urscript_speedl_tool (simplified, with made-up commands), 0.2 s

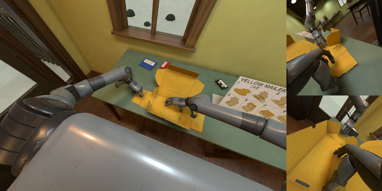R 232 680 287, -2 100 3, -87 -3 49, 96, tips 17 -14 121, 29 106 123, 6 107 124, -18 107 121. L -43 685 405, 13 99 -6, -88 14 45, 27, tips 17 -17 107, 27 -76 109, 6 -44 75, -13 -40 67. Base. Head 21 60. Camera 696, 0 87 50, 100 0 0

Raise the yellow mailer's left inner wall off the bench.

right: speedl(in_tool([0.000, 0.000, 0.000, 0.00, 0.00, 0.00]), a=5)
right: rq_move(19)
right: set_thumb([0.000, 0.000, 0.000])
right: set_index([0.000, 0.000, 0.000])
right: set_middle([0.000, 0.000, 0.000])
right: set_ring([0.000, 0.000, 0.000])
left: speedl(in_tool([0.001, 0.008, 0.000, 0.00, 0.00, 0.00]), a=5)
left: rq_move(183)
left: set_thumb([0.000, 0.000, 0.000])
left: set_index([0.000, 0.000, 0.000])
left: set_middle([0.000, 0.000, 0.000])
left: set_ring([0.000, 0.000, 0.000])
set_base([0.000, 0.000, 0.00])
set_head([0.00, 0.00])
